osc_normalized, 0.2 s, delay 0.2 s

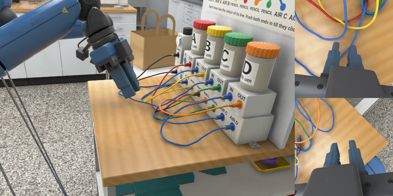R 405 -162 157, 43 -30 -85, -57 -82 0, 21. L 463 69 65, 41 -33 -85, -62 -78 1, 19. Base. Camera 286 -693 415, 26 85 -46, 96 -27 5

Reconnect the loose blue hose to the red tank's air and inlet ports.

[-0.039, -0.119, -0.021, -0.008, 0.007, -0.130, 0.56, 0.009, -0.064, -0.022, -0.065, -0.064, -0.154, 0.60, 0.000, 0.000, 0.000]
